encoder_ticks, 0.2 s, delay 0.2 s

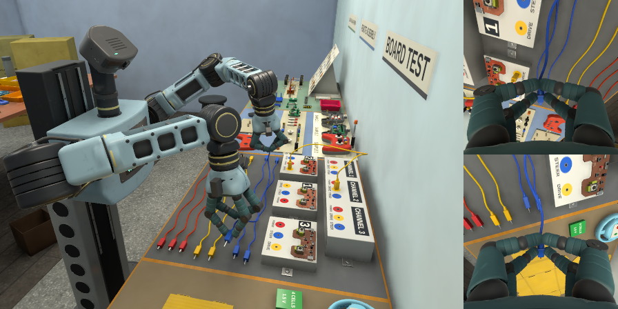R joints 135 52 -118 100 -73 93 -126, 488 -278 115, 14 -10 -98, 96 -22 16, 0, tips 19 -4 109, 19 8 109, -19 12 130, -19 -11 129. L joints 126 22 -111 82 -66 94 -113, 512 118 113, 10 17 -98, -97 -22 -13, 0, tips 19 4 109, 19 -8 109, -19 -12 130, -19 12 130. Torso joints 482. Base. Camera 612 -814 539, -21 88 -43, 97 22 -1
3583,2643,709,3181,1217,3106,620,0,19,-4,109,19,8,109,-19,12,130,-19,-11,129,3487,2295,780,2983,1294,3113,758,0,19,4,109,19,-8,109,-19,-12,130,-19,12,130,482,0,0,2048

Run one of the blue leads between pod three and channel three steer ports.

3641,2682,743,3125,1248,3059,700,0,19,-3,108,19,5,107,-19,-2,124,-19,3,123,3494,2231,848,2814,1313,3045,822,0,19,3,108,19,-5,108,-19,-2,126,-19,3,126,482,0,0,2048
